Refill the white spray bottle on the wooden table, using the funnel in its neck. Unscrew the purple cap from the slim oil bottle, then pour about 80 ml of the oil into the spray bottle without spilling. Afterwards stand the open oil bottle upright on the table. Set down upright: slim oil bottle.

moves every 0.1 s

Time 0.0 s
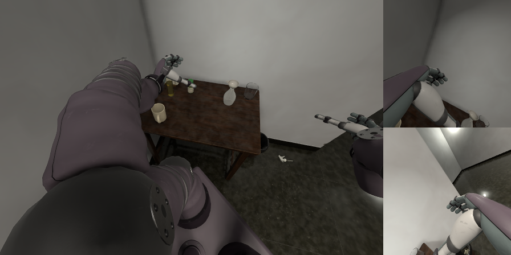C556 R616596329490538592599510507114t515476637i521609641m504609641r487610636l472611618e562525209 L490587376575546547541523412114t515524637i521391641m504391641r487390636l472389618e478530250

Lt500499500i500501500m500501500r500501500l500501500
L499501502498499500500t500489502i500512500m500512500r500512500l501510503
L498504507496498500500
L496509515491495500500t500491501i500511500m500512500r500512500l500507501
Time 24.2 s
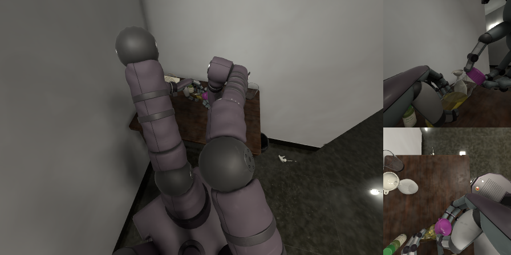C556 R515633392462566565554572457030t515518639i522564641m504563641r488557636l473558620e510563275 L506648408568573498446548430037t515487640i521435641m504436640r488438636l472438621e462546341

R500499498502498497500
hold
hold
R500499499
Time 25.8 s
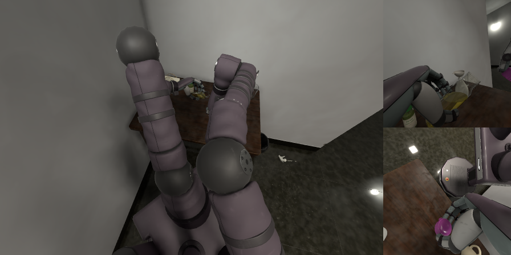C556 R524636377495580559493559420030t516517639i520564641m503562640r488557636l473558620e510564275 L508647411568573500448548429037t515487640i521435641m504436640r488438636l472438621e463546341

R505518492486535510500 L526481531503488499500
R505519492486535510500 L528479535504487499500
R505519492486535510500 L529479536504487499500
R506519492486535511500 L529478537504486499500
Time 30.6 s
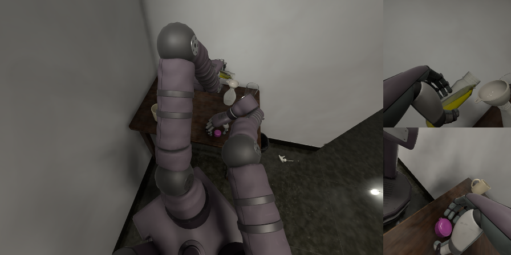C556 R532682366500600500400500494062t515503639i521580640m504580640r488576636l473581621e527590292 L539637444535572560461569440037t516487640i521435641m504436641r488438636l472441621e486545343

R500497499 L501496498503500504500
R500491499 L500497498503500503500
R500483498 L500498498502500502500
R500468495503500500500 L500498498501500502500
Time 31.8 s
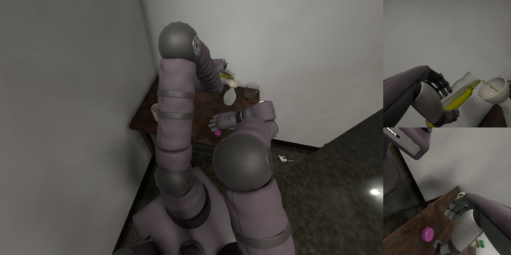C556 R533657356497592540400499494060t515504639i521579641m504580640r488580636l473583621e516557273 L539636444531571563456569443037t516487640i521435641m504436641r488438636l472441621e487544342

R502487480517500501500 L500498498501500501500
R501490485513500500500 L500498499501500501500
R500493489509500500500 L500498499501500501500
R500495493 L500498499502500501500
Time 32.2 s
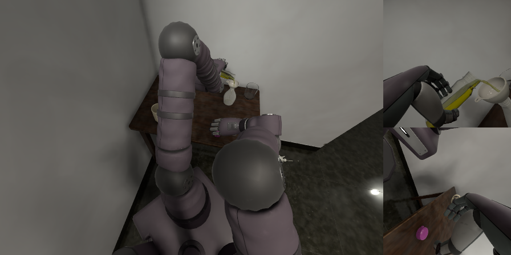C556 R533653352497583556400500494060t515504639i521579641m504580640r488580636l473583621e514551267 L539636444530571564455569444037t516487640i521435641m504436641r488438636l472441621e487544342

L500498498
L500498498501500502500
L500498498
L500498498501500501500
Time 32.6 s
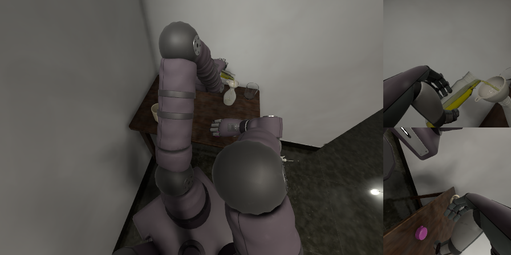C556 R533652351497582557400500494060t515504639i521579641m504580640r488580636l473583621e514550266 L539636444529571564454569444037t516487640i521435641m504436641r488438636l472441621e487544342

L500498498501500501500
L500498498501500501500
L500498499501500501500
L500498499501500501500
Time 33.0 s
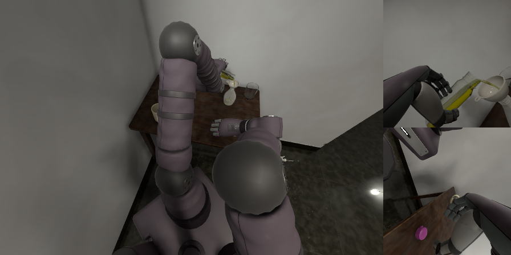C556 R533652351497582557400500494060t515504639i521579641m504580640r488580636l473583621e514550266 L539636444528570565454570445037t516487640i521435641m504436641r488438636l472441621e488544342

L501498499501500501500
L501497498501500501500
L500497498501500501500
L500497498501500501500
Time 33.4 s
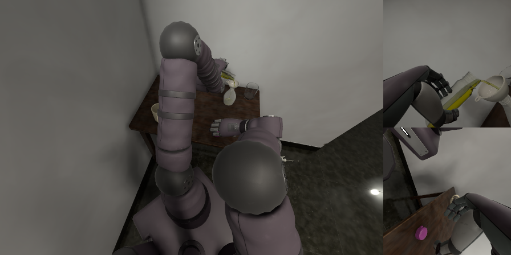C556 R533652351497582557400500494060t515504639i521579641m504580640r488580636l473583621e514550266 L539636444527570566453569446037t516487640i521435641m504436641r488438636l472441621e488544342

L500498498501500501500
L500498498501500501500
L500498498501500501500
L500498499501500501500
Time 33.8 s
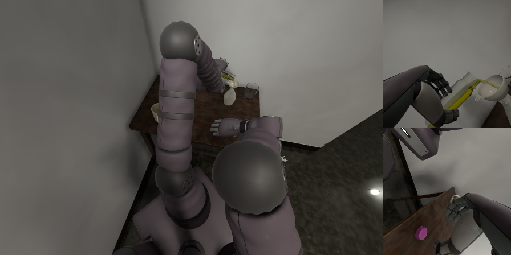C556 R533652351497582557400500494060t515504639i521579641m504580640r488580636l473583621e514550266 L539636444527570567452569446037t516487640i521435641m504436641r488438636l472441621e488544342

L500498499501500501500
L500498499501500501500
L500498498501500501500
L500498498501500501500
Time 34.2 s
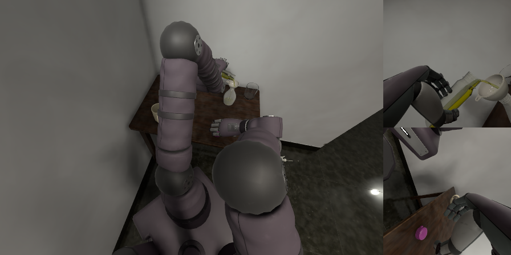C556 R533652351497582557400500494060t515504639i521579641m504580640r488580636l473583621e514550266 L540635444526569567451569447037t516487640i521435641m504436641r488438636l472441621e488544341

hold
hold
hold
hold
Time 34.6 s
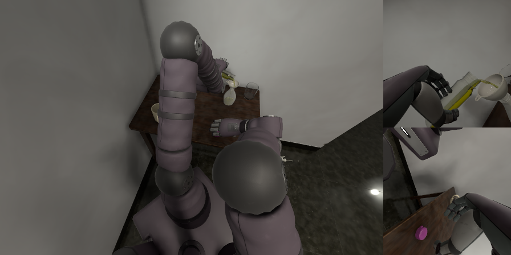C556 R533652351497582557400500494060t515504639i521579641m504580640r488580636l473583621e514550266 L540635444525569568451569447037t516487640i521435641m504436641r488438636l472441621e488544341

hold
L500498498500501500500
L500498498499501498500
L499499499497501496500
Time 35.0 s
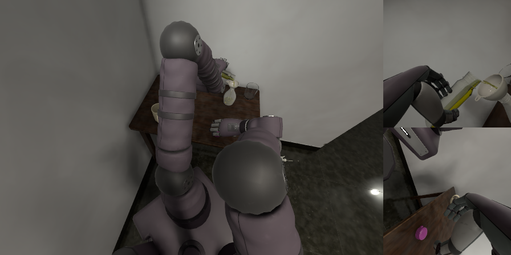C556 R533652351497582557400500494060t515504639i521579641m504580640r488580636l473583621e514550266 L540635444526569567451569448037t516487640i521435641m504436641r488438636l472441621e488544341

L499501500493500492500
L499502500490500488500
L498504500486500483500
L496505499483500479500
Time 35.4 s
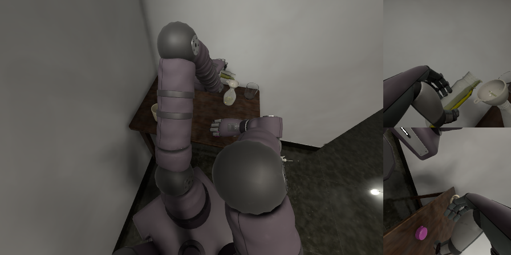C556 R533652351497582557400500494060t515504639i521579641m504580640r488580636l473583621e514550266 L540637444535572559459569440037t516487640i521435641m504436641r488438636l472441621e486544343

L495506496482500476500
L494507492481500476500
L493507487481499476500
L492508483481499476500
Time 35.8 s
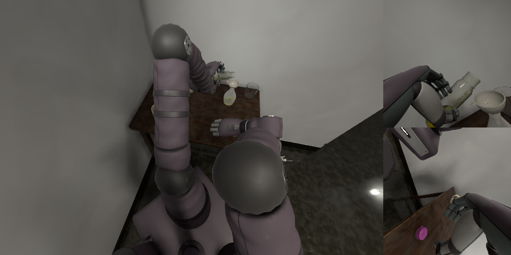C556 R533652351497582557400500494060t515504639i521579641m504580640r488580636l473583621e514550266 L539639441556571543478562425037t516487640i521435641m504436641r488438636l472441621e481546345

L491508480481499475500
L490508477481499475500
L489509474481499475500
L489509472482499476500
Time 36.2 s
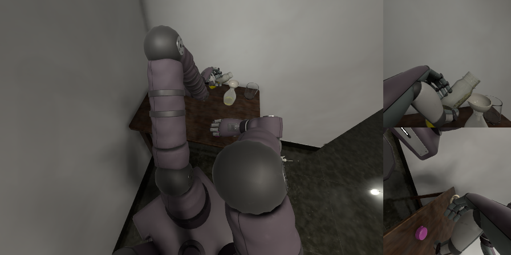C556 R533652351497582557400500494060t515504639i521579641m504580640r488580636l473583621e514550266 L537642433575560528496547412037t516487640i521435641m504436641r488438636l472441621e477548346

L489510471482498476500
L490511471481498476500
L490515471481499475500
L490519471482499476500
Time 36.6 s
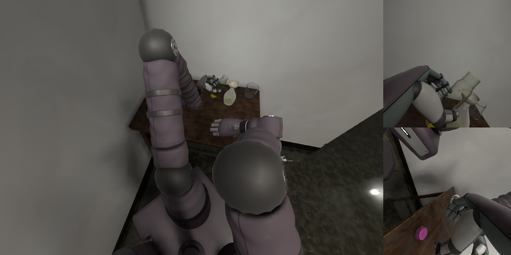C556 R533652351497582557400500494060t515504639i521579641m504580640r488580636l473583621e514550266 L534646423589541519509525404037t516487640i521435641m503436641r488438636l472441621e472550348

L491526475484499479500
L493530480488499484500
L496532488493500491500
L498530493497500496500
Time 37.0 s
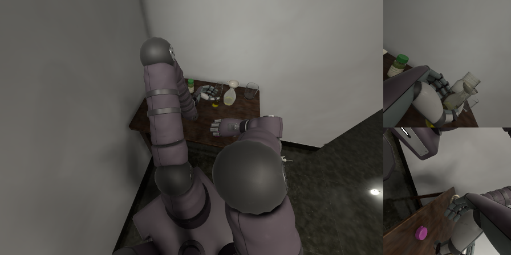C556 R533652351497582557400500494060t515504639i521579641m504580640r488580636l473583621e514550266 L532653416596526515513508401037t516487640i521435641m503436641r488438636l472441621e470559355

L500523497499500499500
L500516499
L500508499
hold
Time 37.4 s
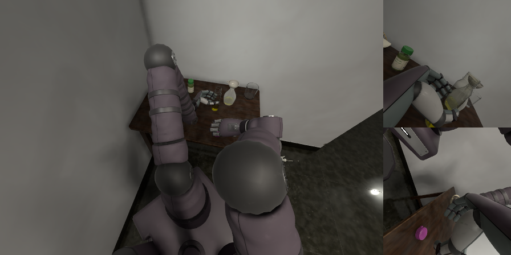C556 R533652351497582557400500494060t515504639i521579641m504580640r488580636l473583621e514550266 L532662415596524514513506401037t516487640i521435641m503436641r488438636l472441621e471565359

hold
L500499499
hold
hold
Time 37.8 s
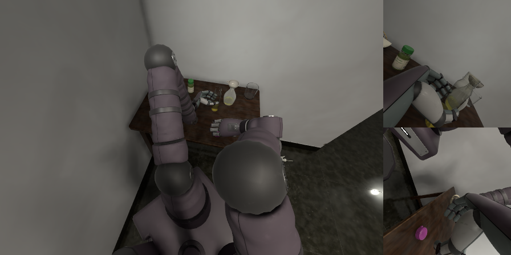C556 R533652351497582557400500494060t515504639i521579641m504580640r488580636l473583621e514550266 L532662415596524514513506401037t516487640i521435641m503436641r488438636l472441621e471565359

L500499499t501481497i499511497m500506498r500502499
L500500499t501500500i500501500m500501500r500501500
Lt500502500i500498500m500498500r500498500l500498500
Lt500503500i500496500m500496500r500495500l500495500
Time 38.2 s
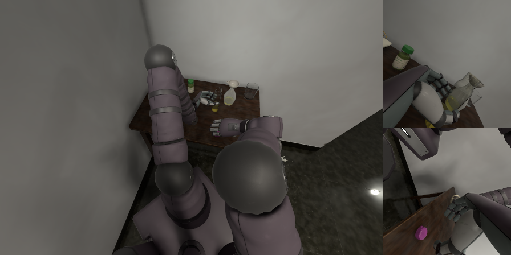C556 R533652351497582557400500494060t515504639i521579641m504580640r488580636l473583621e514550266 L532663415596524514513506401041t516490640i521434641m503435641r488438636l472441621e471566360

Lt499507499i500489499m500490499r500486500l500488500
Lt500518499i500478499m500479499r500481500l501477501
Lt499517499i500478499m501482500r500476500l500470500
Lt500510500i500486500m501484500r500485500l500478499
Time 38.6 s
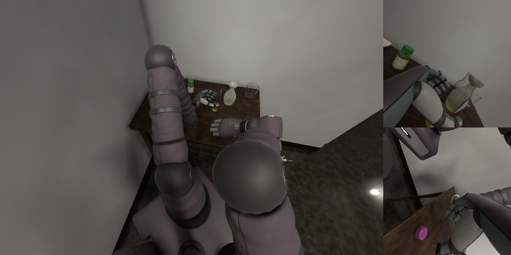C556 R533652351497582557400500494060t515504639i521579641m504580640r488580636l473583621e514550266 L532663415596524514513506401078t515507639i521413641m504415641r488416636l472415622e471566360

Lt500502501r500491500
L499498499
L493495498t500499500m500499500
L485490497
